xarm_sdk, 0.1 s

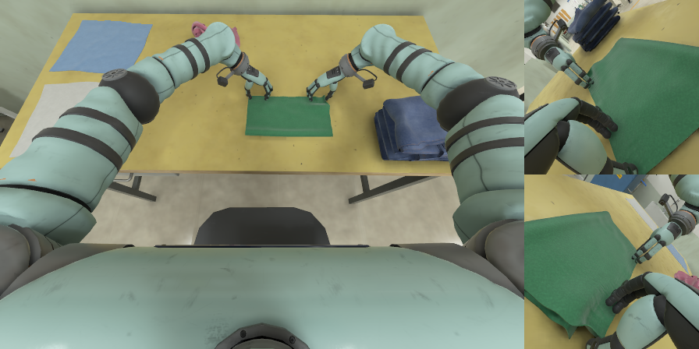R 592 -207 813, 0 0 -100, 1 100 0, 44, tips 12 11 105, 18 68 105, 3 67 105. L 597 14 814, 0 -1 -100, 1 100 -1, 44, tips 13 -11 105, 18 -68 106, 4 -68 106. Base. Head 0 63. Camera 127 -1 1325, 32 0 -95, 0 -100 0
right.set_servo_cartesian([592.2, -207.4, 812.8, -180.0, 0.2, 179.3])
right.set_gripper_position(461)
right.move_thumb(12.3, 11.1, 104.7)
right.move_index(17.5, 67.5, 105.1)
right.move_middle(3.4, 67.4, 105.1)
left.set_servo_cartesian([597.1, 13.6, 814.2, -179.6, -0.2, 179.4])
left.set_gripper_position(466)
left.move_thumb(12.9, -11.1, 104.6)
left.move_index(17.5, -67.8, 105.6)
left.move_middle(3.7, -68.0, 105.6)
base.move(0.0, 0.0, 0.0)
head.move(-0.1, 63.0)

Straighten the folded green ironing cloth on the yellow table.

right.set_servo_cartesian([591.6, -208.0, 809.0, -180.0, 0.1, 179.3])
right.set_gripper_position(467)
right.move_thumb(12.3, 11.7, 104.4)
right.move_index(17.6, 67.0, 104.8)
right.move_middle(3.7, 68.2, 105.3)
left.set_servo_cartesian([596.9, 13.9, 809.3, -179.6, -0.2, 179.4])
left.set_gripper_position(467)
left.move_thumb(13.0, -11.2, 104.7)
left.move_index(17.6, -68.0, 105.6)
left.move_middle(3.7, -67.9, 105.6)
head.move(-0.1, 62.9)
